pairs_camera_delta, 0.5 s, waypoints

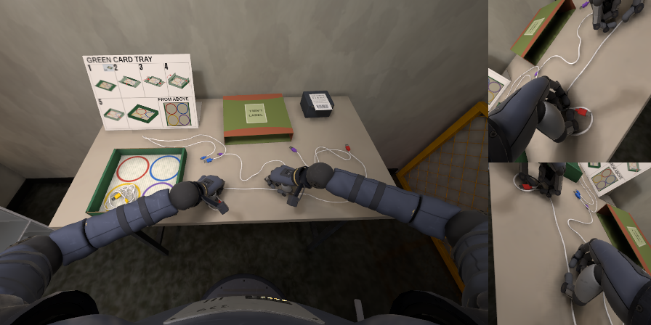R 119 102 745, -1 58 82, -76 -53 37, 3, tips 18 34 106, 18 60 108, 6 44 74, -10 40 66, -21 39 59. L -98 126 729, 1 58 81, -40 75 -53, 3, tips 18 -34 105, 18 -61 107, 7 -43 69, -10 -40 61, -21 -40 56. Base. Head 0 54. Camera 1461, 0 -58 -81

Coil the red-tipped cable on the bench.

R: position x=+1 y=+2 z=+2 rotation rx=-0.2 ry=+0.2 rz=-0.2 grip=+1 thumb thumb_x=+0 thumb_y=+0 thumb_z=+0 index index_x=-1 index_y=+3 index_z=+1 middle middle_x=+0 middle_y=+0 middle_z=+0 ring ring_x=+0 ring_y=+0 ring_z=+0 little little_x=+0 little_y=+0 little_z=+0 | L: position x=+0 y=-10 z=-14 rotation rx=+0.1 ry=+1.1 rz=+1.6 grip=+4 thumb thumb_x=-1 thumb_y=+3 thumb_z=+1 index index_x=-1 index_y=-2 index_z=+1 middle middle_x=+0 middle_y=+0 middle_z=+4 ring ring_x=+0 ring_y=-1 ring_z=+1 little little_x=+0 little_y=+0 little_z=+0 | base forward=+0 left=+0 turn_left=+0.0
